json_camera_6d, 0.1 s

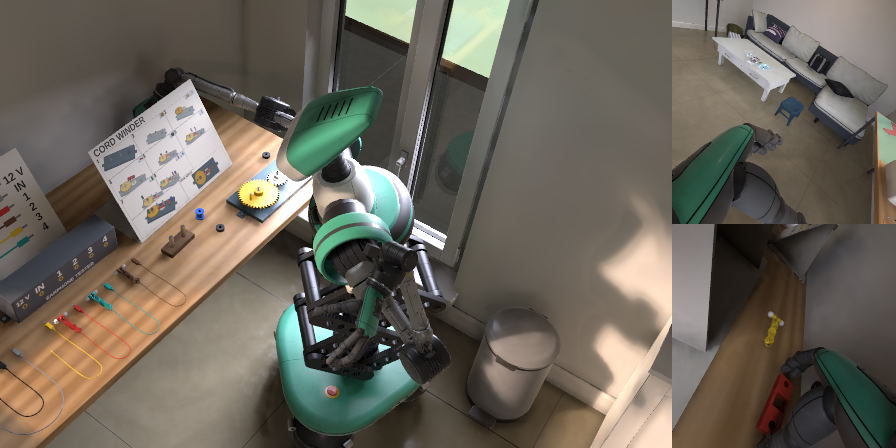R -606 -286 2433, -20 63 75, -70 44 -57, 86, tips 15 -4 125, 24 98 125, 6 97 125, -10 40 66, -22 39 59. L -20 228 1539, -87 42 24, -24 -81 54, 96, tips 15 12 123, 21 -106 124, 4 -106 125, -13 -107 122, -28 -104 102. Base. Camera 1613, 8 -69 -72
{"right": {"position": [-0.606, -0.286, 2.433], "rotation": [0.688, 0.635, -0.352, -0.696, 0.441, -0.567], "gripper": 0.086, "thumb": [0.015, -0.004, 0.125], "index": [0.024, 0.098, 0.125], "middle": [0.006, 0.097, 0.125], "ring": [-0.010, 0.040, 0.066], "little": [-0.022, 0.039, 0.059]}, "left": {"position": [-0.020, 0.228, 1.539], "rotation": [-0.419, -0.412, -0.809, -0.245, -0.807, 0.538], "gripper": 0.096, "thumb": [0.015, 0.012, 0.123], "index": [0.021, -0.106, 0.124], "middle": [0.004, -0.106, 0.125], "ring": [-0.013, -0.107, 0.122], "little": [-0.028, -0.104, 0.102]}, "base": [0.000, 0.000, 0.000]}

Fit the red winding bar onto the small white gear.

{"right": {"position": [-0.607, -0.284, 2.435], "rotation": [0.689, 0.633, -0.354, -0.695, 0.438, -0.570], "gripper": 0.086, "thumb": [0.015, -0.004, 0.124], "index": [0.024, 0.098, 0.125], "middle": [0.006, 0.097, 0.125], "ring": [-0.010, 0.040, 0.065], "little": [-0.021, 0.039, 0.059]}, "left": {"position": [-0.021, 0.227, 1.539], "rotation": [-0.420, -0.413, -0.809, -0.245, -0.806, 0.538], "gripper": 0.096, "thumb": [0.015, 0.012, 0.123], "index": [0.021, -0.106, 0.124], "middle": [0.004, -0.106, 0.125], "ring": [-0.013, -0.107, 0.122], "little": [-0.028, -0.104, 0.102]}, "base": [0.000, 0.000, 0.000]}
